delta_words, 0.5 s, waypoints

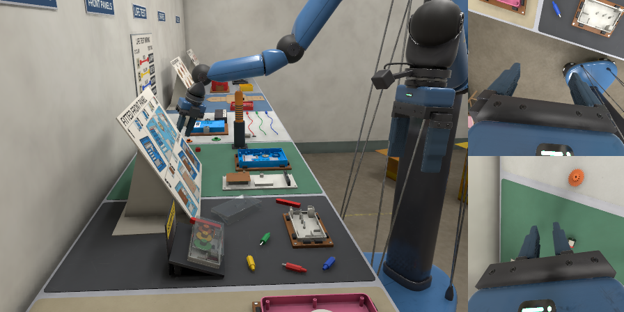R -196 358 1331, -37 93 6, 83 30 46, 28. L 310 221 618, -7 99 -9, -12 8 99, 94. Base. Camera 1227, -1 32 95, 100 2 0

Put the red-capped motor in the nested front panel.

R right 19 up 6 near 8 tipnear 14 cw 38 tipright 6 L right 0 B500500500
